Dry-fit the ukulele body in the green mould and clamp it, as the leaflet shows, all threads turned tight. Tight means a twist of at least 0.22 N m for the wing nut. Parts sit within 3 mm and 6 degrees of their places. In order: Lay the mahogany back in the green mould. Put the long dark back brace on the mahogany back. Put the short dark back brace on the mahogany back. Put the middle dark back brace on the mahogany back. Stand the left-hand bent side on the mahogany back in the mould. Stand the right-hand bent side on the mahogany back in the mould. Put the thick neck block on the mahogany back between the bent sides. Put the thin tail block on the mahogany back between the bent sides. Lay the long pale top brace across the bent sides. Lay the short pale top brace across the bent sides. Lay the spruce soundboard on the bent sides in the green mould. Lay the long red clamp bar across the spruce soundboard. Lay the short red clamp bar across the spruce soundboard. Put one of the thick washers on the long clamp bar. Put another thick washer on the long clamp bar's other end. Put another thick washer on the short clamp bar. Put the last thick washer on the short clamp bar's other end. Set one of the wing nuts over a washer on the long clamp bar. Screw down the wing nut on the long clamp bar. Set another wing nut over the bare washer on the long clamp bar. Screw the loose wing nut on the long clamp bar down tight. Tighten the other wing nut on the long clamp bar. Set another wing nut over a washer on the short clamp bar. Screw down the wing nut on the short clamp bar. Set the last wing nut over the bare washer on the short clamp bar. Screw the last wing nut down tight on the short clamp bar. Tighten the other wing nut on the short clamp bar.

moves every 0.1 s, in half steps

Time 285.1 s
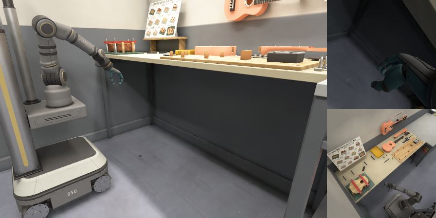C519 R421567568500600500578500563030t513518604i520561606m505561605e359483494

R502556501e500556500
R502554501e501558498
R500548500e501560491
R500540500e500556488
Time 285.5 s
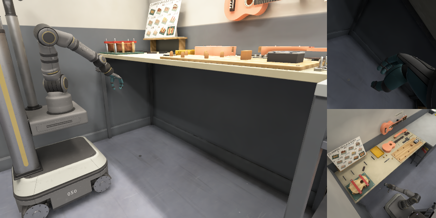C519 R421575568500600500578500563030t513518604i520561606m505561605e360492494

R501532498e500544493
R502522501e499528497
R502514501e500514500
hold
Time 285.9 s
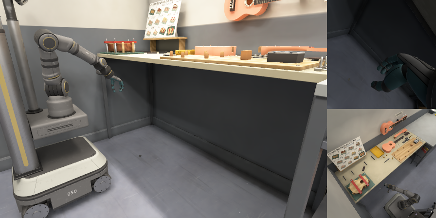C519 R421579568500600500578500563030t513518604i520561606m505561605e359498493

hold
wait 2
R500504500
R500516500e500516500
R500532500e500534500
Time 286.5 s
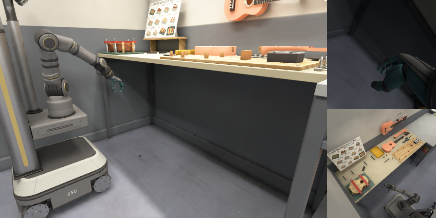C519 R421580568500600500578500563030t513518604i520561606m505561605e360499493

R501550498e499548502
R500564500e499552509
R502568501e499552509
R502564501e501554506
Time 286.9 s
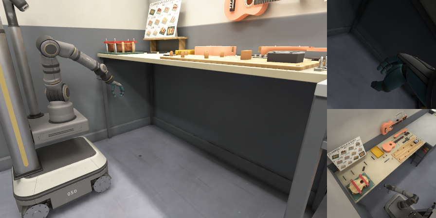C519 R421589568500600500578500563030t513518604i520561606m505561605e359506494

R501560498e501556503
R500554500e498556499
R500556500e498556499
R500556500e500556500
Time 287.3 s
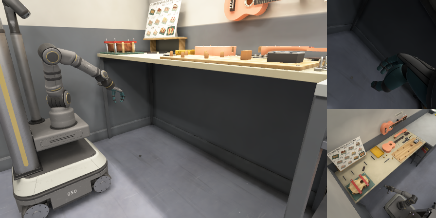C519 R421599568500600500578500563030t513518604i520561606m505561605e359516495

R500554500e501556498
R500544500e501558491
R502528501e500546488
hold
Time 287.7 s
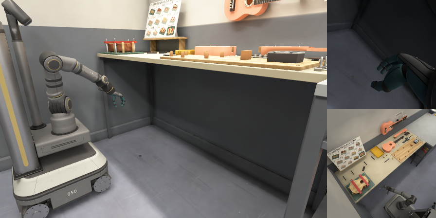C519 R420606568500600500578500563030t513518604i520561606m505561605e359525494

hold
R500502500
hold
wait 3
Rt500495501i499506501m500495497
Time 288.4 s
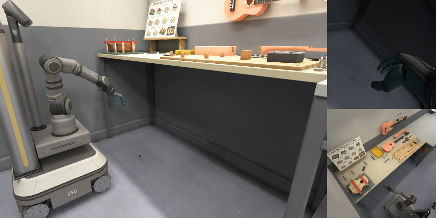C519 R421607568500600500578500563030t513518604i520561606m505561605e359526493

Rt500486501i497515501m499482486
Rt500478500i496523499m499478472
Rt500478498i495521497m500484467
Rt500484497i495513497m501493473
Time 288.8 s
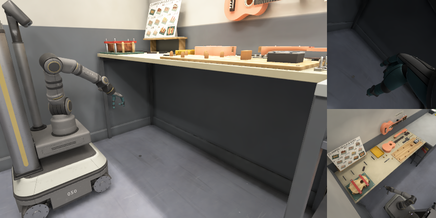C519 R421607568500600500578500563046t513501606i517580606m504540584e359526493

Rm501498488
Rt500496499m500499494
Rm500500497
hold
hold
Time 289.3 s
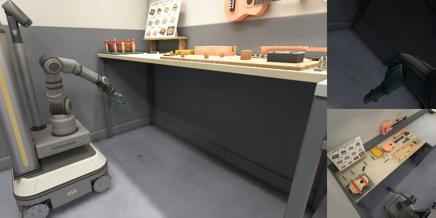C519 R421607568500600500578500563061t512489603i513589604m505537563e359526493

R504498500
R511494505498500496500
R521490508498500492500
R532484513496502488500e486488541
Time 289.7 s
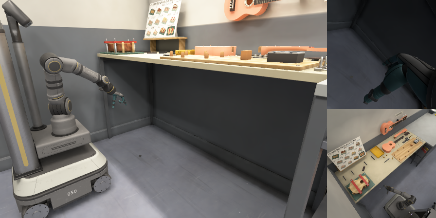C519 R423606569503600499578499562061t512489603i513589604m505537563e359526494

R541482518494500482500e481484557
R550480526492500479500e480484575
R556482535490498478500e485488589
R562488545489498477500e491492602
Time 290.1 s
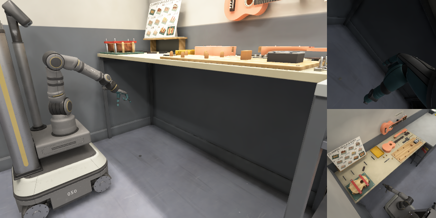C519 R430603572512599495578493563061t512489603i513589604m505537563e357523505

R563500553488494478500e498500614
R565518562485492479500e509510623
R567538570484490481500e521524630
R568564573484488483500
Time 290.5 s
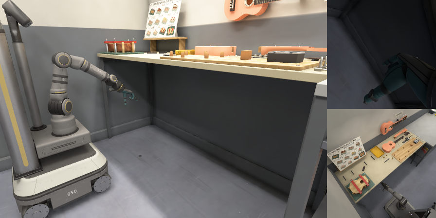C519 R442605583525596487574490567061t512489603i513589604m505537563e358524524

R565594573487486490500
R562622571489484495500
R557650564490486501500
R547674553493488507500
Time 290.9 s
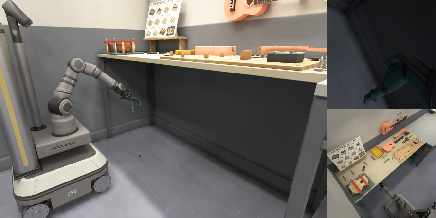C519 R452625594529594482568493573061t512489603i513589604m505537563e367534545

R537692539499490513500
R527704524504494517500
R517708511507498519500e596626543
R506706499511502521500e593630525
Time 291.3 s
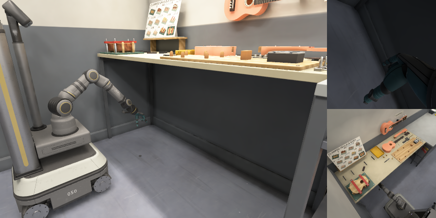C519 R456658598520596483566499575061t512489603i513589604m505537563e383553556

R497696486513506520500e586626506
R489682479516510519500e578624492
R484666473519514519500
R482646472517516518500
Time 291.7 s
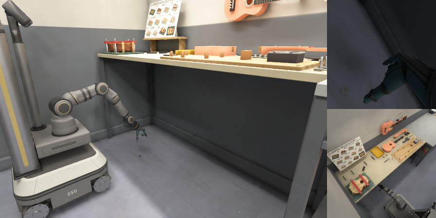C519 R454687595509599491570500571061t512489603i513589604m505537563e396573556

R480626471517518515500
R481604474513516513500e532582475
R482582475511516509500
R487560480509512508500
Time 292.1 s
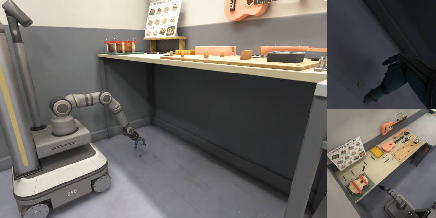C519 R451704591501600498577500564061t512489603i513589604m505537563e401587553

R490540486507508504500e512534484
R495522492e509522489
R498510496502502501500e504508493
Re503502495
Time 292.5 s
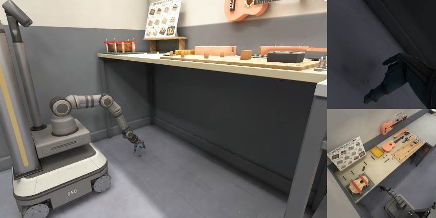C519 R450708590500600500578500562061t512489603i513589604m505537563e403591551

R500500500
hold
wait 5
R500500500t501502501i500498501
R498508499t500509500i499490498
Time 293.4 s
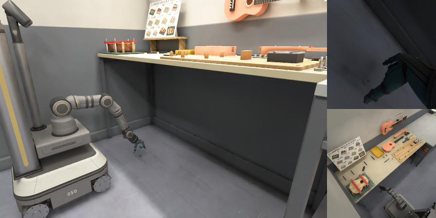C519 R450708590500600500578500562061t513490603i513589604m505537563e403591550

R498516499t500513496i499484491
R498522499t500514490i500486488
R500524500t500512487i501490489
R500524500t500509491i501490495
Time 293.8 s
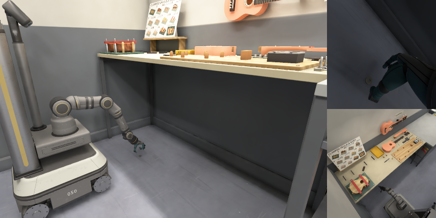C519 R450711590500600500578500562034t512507595i513570593m505537563e403594550

R498526499t501511495i501491498
R498526499t500505499i500498499m500500499
R498526499t500497499i500498500m500500499
R498524499t501500499m500499500
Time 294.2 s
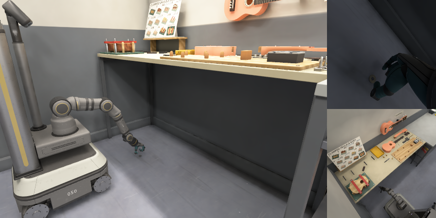C519 R449716590500600500578501562024t513513591i514563591m505537562e402599550

R500522500t500502499i500498500m500500501
R500516500t501510498i501492497m500500498
Rt500503500i500499500m500501500
R500504500t501503499i501496499m500500499
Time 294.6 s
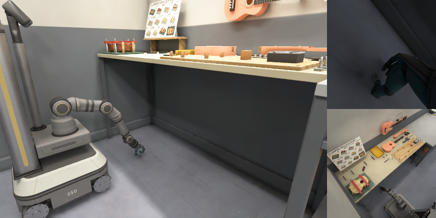C519 R449719590500600500578500562016t513518590i514558590m505537561e402602549

Rt500499501i499504502m500500501
Ri499503501
hold
R500502500i500501500
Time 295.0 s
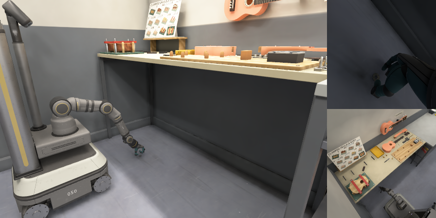C519 R449719590500600500578500562018t513518591i514561592m505537562e402602549

R500510500
R500518500
R500520500
R502518501
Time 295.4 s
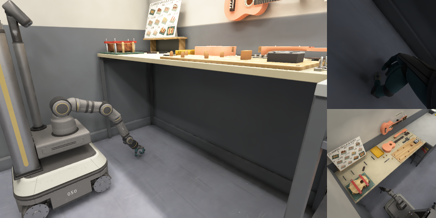C519 R449721590500600500578500562019t513518591i514561592m505537562e401605549

R502516501
R500512500
hold
hold
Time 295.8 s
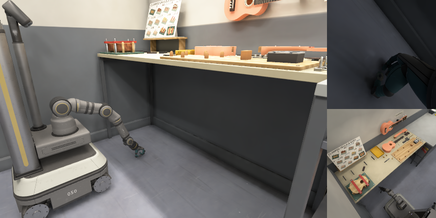C519 R450723590500600500578500562019t513518591i514561591m505537562e401608549

hold
Rt501503500i500497500
Rt501505500i500495500
hold
Ri501495501
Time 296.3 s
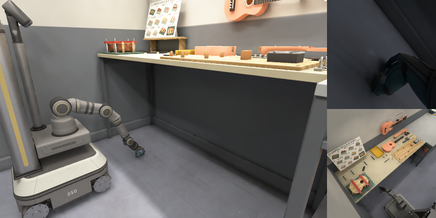C519 R450723590500600500578500562013t514521591i514557591m505537562e401608549

Rt500502500i500495501
hold
Rt500502500i500495500
Rt501503500i501494500
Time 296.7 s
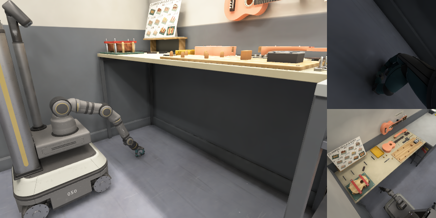C519 R450723590500600500578500562009t514523591i515553592m505537562e401608549

Rt500499499i500498499
R498504499500502500500t500502498i501496497m500500499
R498502499m500500497
R498492499t500504499i501496498
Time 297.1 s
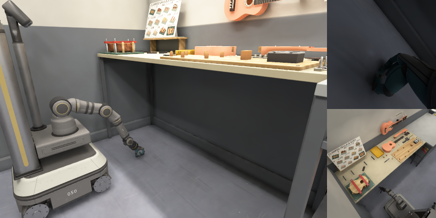C519 R450723590500600500579500562008t514524590i515553591m505537560e401608549

R500480500m500500497
R500468500t500504499i501495498m500500497
R502462501t500505498i500494498
R502470501
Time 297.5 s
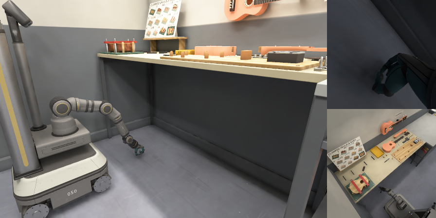C519 R450719590500600500579500562008t514524591i515552592m505537557e402603550

Ri501494498m500500497
hold
hold
R500498500m500501498
hold
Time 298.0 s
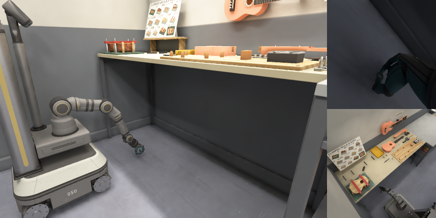C519 R450717590500600500579500562008t514524591i515552592m505537554e402601550

R499496502
R499490509500498500500
R498474522500496500500
R495454539500492500500
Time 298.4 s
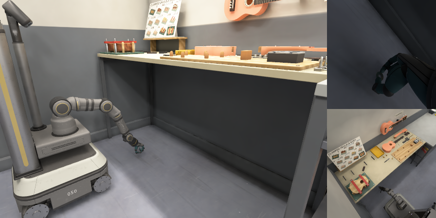C519 R449715592500600500578500563009t514524591i515552592m505538553e402600551

R489432556500488500500
R480408575502486501500
R470386590502482501500
R457366600502480501500
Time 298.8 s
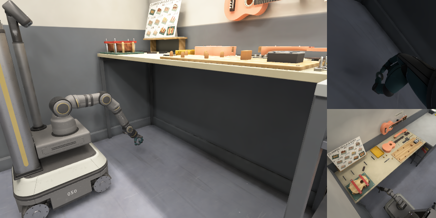C519 R446700604500600501573500569009t514524591i515552592m505538553e400589555

R438348605499478502500
R419334605499476502500
R400322601499474502500
R382316589500472500500
